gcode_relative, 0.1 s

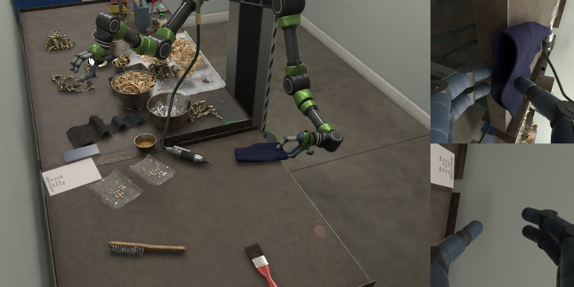R 827 -407 354, 89 -22 -39, 38 -9 92, 45, tips 0 -32 145, 12 31 146, -12 31 146. L 531 383 7, 46 -77 -44, 23 -37 90, 27, tips 0 23 145, 12 -21 146, -12 -21 146. Camera 2031 684 1286, -71 -29 -64, -40 92 2

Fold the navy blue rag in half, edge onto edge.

T1 G91 G1 X0.0 Y0.0 Z0.0 A0.0 B0.0 C0.0 S45.7
T2 G91 G1 X0.0 Y0.0 Z0.0 A0.0 B0.0 C0.0 S18.7
T2 M100 (thumb) 0.0 -1.2 0.0
T2 M100 (index) 0.0 1.5 0.0
T2 M100 (middle) 0.0 1.4 0.0
